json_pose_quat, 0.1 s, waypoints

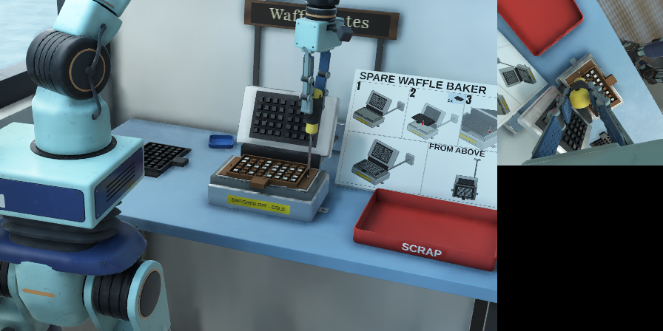R 439 -362 260, 0 1 -100, -89 45 1, 31. Base. Camera -1012 -571 713, 90 22 -39, 25 -97 4
{"arm": {"position": [0.439, -0.362, 0.260], "rotation": [0.001, -0.522, 0.853, 0.005], "gripper": 0.031}, "base": [0.000, 0.000, 0.000]}

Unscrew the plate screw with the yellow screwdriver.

{"arm": {"position": [0.441, -0.362, 0.260], "rotation": [-0.004, -0.102, 0.995, 0.003], "gripper": 0.021}}
